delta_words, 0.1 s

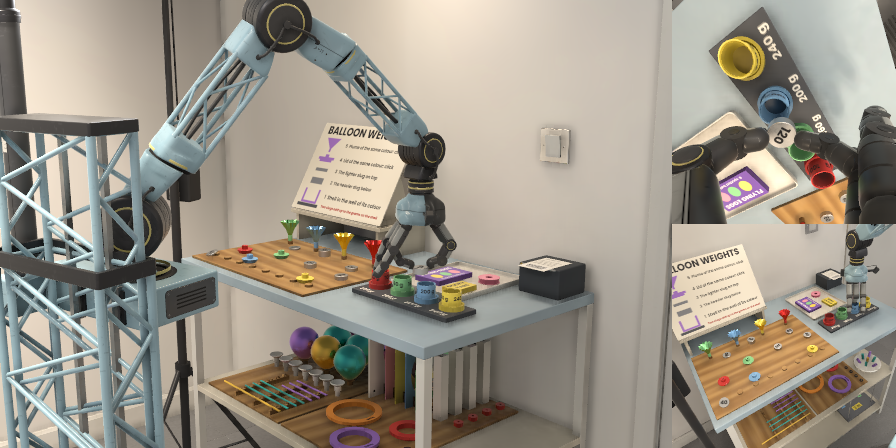R 191 490 1877, -1 100 0, -100 -1 -7, 27, tips 0 -29 159, 30 102 174, 0 22 161, -30 95 176. Camera 584, 0 20 98, 100 1 0

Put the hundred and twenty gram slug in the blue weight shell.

R right 12 near 12 tipaway 0 close 14t500511495i500506496m500483491r500500500
